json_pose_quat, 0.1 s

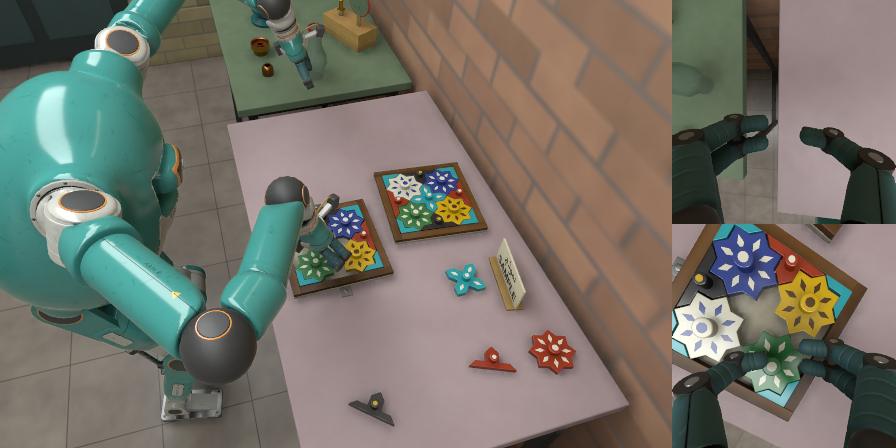R 460 -168 886, 30 14 -94, 66 -75 9, 30, tips 0 -25 129, 12 23 130, -12 23 131. L 477 334 965, 30 15 -94, 10 -99 -12, 30, tips 0 24 129, 12 -23 131, -12 -23 130. Camera 386 -784 1742, 9 63 -77, 99 -14 1
{"right": {"position": [0.460, -0.168, 0.886], "rotation": [0.014, -0.920, -0.356, -0.166], "gripper": 0.030, "thumb": [0.000, -0.025, 0.129], "index": [0.012, 0.023, 0.130], "middle": [-0.012, 0.023, 0.131]}, "left": {"position": [0.477, 0.334, 0.965], "rotation": [0.070, -0.985, -0.042, -0.155], "gripper": 0.030, "thumb": [0.000, 0.024, 0.129], "index": [0.012, -0.023, 0.131], "middle": [-0.012, -0.023, 0.130]}}

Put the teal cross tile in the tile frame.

{"right": {"position": [0.504, -0.178, 0.900], "rotation": [0.013, -0.919, -0.355, -0.169], "gripper": 0.027, "thumb": [0.000, -0.022, 0.129], "index": [0.012, 0.021, 0.131], "middle": [-0.012, 0.022, 0.130]}, "left": {"position": [0.477, 0.335, 0.965], "index": [0.012, -0.022, 0.130]}}
